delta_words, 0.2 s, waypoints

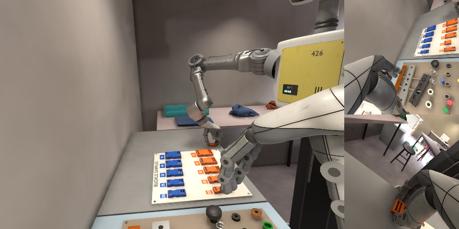R 216 408 954, 0 100 0, 99 0 10, 27, tips 15 28 134, 26 71 135, 7 71 135, -11 44 69. L 133 158 195, 0 100 0, 74 0 -67, 104, tips 9 10 133, 25 -112 135, 6 -113 135, -11 -113 131. Base. Camera 1224, -1 23 97, 100 4 0

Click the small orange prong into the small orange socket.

R up 10 near 1 tipaway 0 close 15t505545479i496476491m499478489r500500497 L right 0 B500500500
